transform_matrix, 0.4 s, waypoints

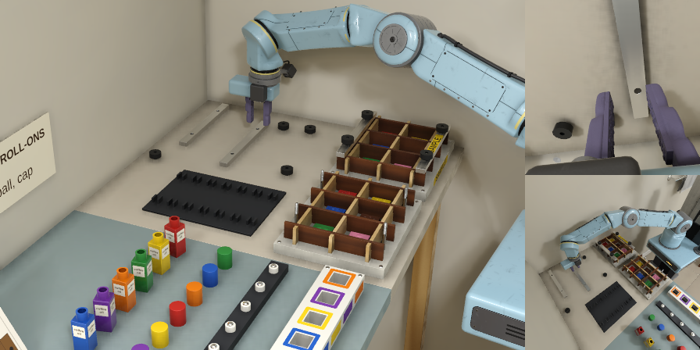R 762 -123 46, 0 0 -100, 99 13 0, 28. Camera -123 1366 855, 45 -75 -48, -86 -52 1
matrix: -0.134 0.991 0.003 0.762 0.991 0.134 0.000 -0.123 -0.001 0.003 -1.000 0.046; gripper: 0.028

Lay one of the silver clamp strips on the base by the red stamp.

matrix: -0.134 0.991 0.003 0.774 0.991 0.134 -0.002 -0.102 -0.002 0.003 -1.000 0.015
